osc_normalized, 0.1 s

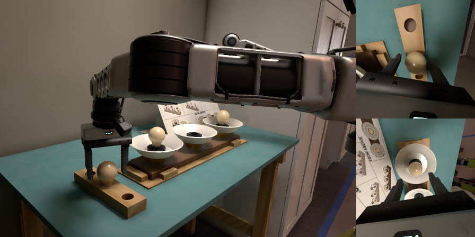R 537 -226 200, 0 0 -100, -99 -12 0, 66. L 519 344 66, 0 0 -100, 38 93 0, 72. Base. Camera 10 693 367, 62 -74 -25, -76 -65 6

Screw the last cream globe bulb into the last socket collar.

[0.000, 0.000, 0.000, 0.000, 0.000, 0.000, -0.20, -0.001, 0.000, 0.002, 0.000, 0.000, 0.000, 0.20, 0.000, 0.000, 0.000]
